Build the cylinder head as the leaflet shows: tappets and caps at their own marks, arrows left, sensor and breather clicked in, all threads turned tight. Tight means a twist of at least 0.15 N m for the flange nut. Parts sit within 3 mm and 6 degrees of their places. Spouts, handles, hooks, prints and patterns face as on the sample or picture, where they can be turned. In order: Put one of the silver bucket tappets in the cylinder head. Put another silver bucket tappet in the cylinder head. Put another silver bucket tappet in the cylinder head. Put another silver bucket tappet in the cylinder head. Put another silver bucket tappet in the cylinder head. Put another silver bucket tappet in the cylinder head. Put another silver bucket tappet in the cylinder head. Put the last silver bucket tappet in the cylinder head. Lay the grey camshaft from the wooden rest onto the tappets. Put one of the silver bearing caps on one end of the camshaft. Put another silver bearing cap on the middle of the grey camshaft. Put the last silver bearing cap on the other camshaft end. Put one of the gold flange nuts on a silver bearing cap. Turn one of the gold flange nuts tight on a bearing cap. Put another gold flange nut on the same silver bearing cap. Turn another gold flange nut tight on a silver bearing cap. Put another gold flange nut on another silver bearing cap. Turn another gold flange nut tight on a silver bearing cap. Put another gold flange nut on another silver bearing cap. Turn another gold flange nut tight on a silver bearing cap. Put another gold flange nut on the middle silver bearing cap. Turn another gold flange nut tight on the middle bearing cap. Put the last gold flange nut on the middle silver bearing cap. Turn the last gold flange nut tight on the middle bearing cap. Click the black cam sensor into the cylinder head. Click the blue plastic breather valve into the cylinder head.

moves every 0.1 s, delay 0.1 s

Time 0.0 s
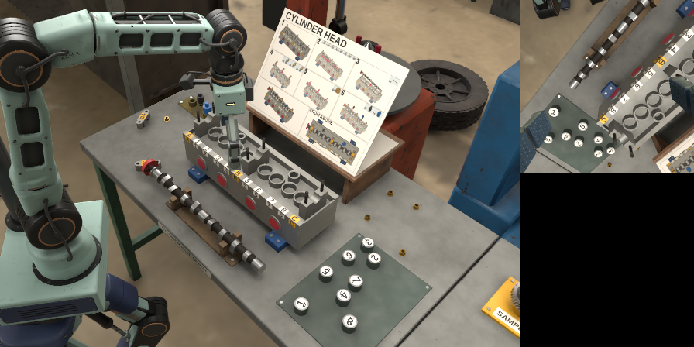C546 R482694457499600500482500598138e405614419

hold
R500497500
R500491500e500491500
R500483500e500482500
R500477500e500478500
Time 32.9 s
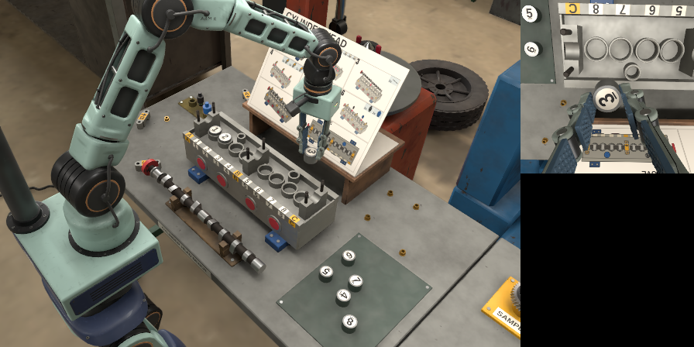C546 R528717483500600501411499546034e456609453

R458500530500476501500
R459500531500476501500
R459500531500476501500
R458501530500476500500
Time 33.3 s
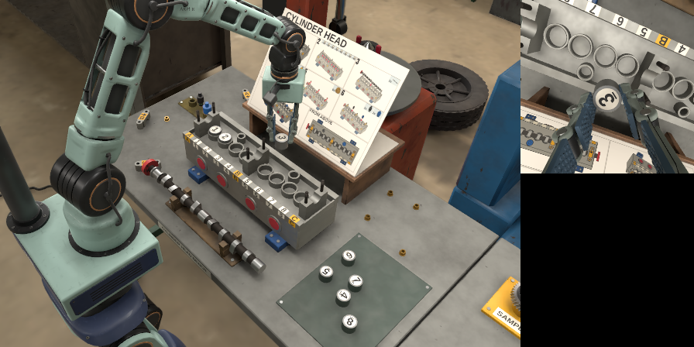C546 R510717496500600500401500510034e447605452

R459504530500476500500
R461509528500478500500e488501508
R466520525500480501500e493505513
R470531521500483501500
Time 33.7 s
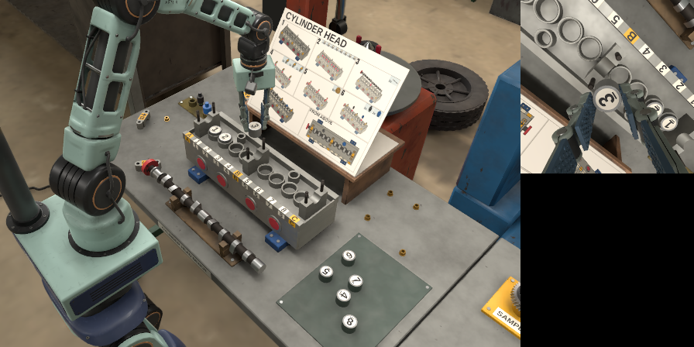C546 R492719509500600500403500475034e441604454

R478535516500487501500
R485532511501491500500
R491524506501495500500
R495515503501497500500
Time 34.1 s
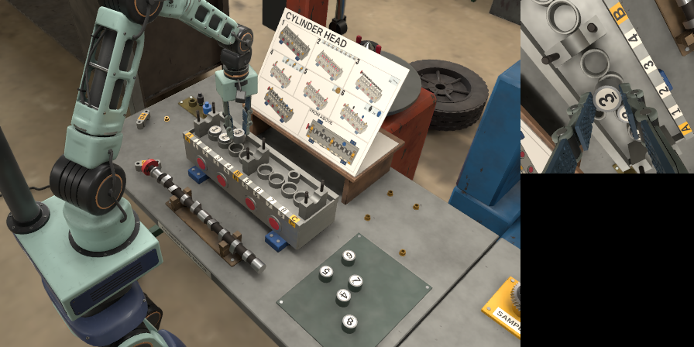C546 R483732516499600499410499457034e442609462

R498507501
R500501500500500500500
hold
hold
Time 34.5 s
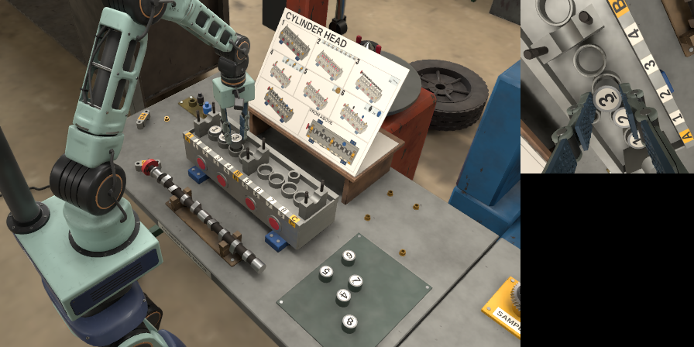C546 R481737517499600500412499453034e443610463

R500502500
R500505500500499500500
R500507500
R500508500
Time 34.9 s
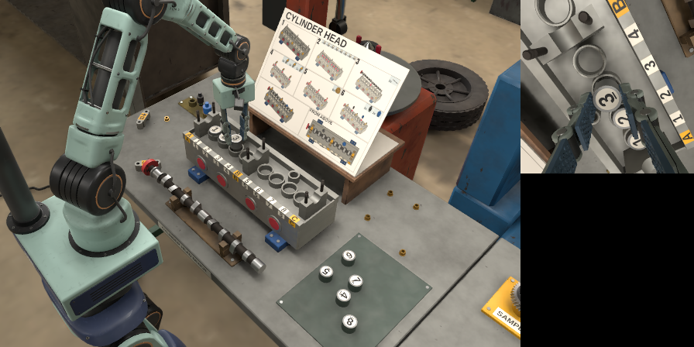C546 R481738517499600500412499453034e443610464

R500509500
R500509500
R500508500
R500507500
